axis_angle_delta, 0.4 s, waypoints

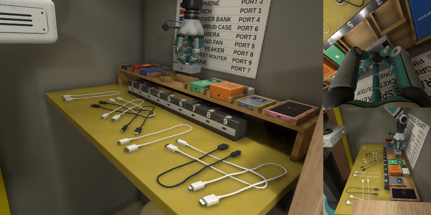R 696 44 186, 2 0 -100, 100 7 2, 28, tips 0 -21 145, 24 -9 146, 14 19 146, -16 15 146, -21 -7 145. Base. Camera 28 -582 300, 62 71 -34, 77 -64 5

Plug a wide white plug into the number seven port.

position: -5.9 -3.2 -0.3; rotation: -0.11 0.05 -0.99 3.7; gripper: 1.3; thumb: 0.0 0.9 -0.4; index: -1.8 0.7 -0.9; middle: -1.0 -1.3 -0.8; ring: 1.3 -1.1 -0.9; little: 1.5 0.4 -0.7
base: 0.0 0.0 0.0
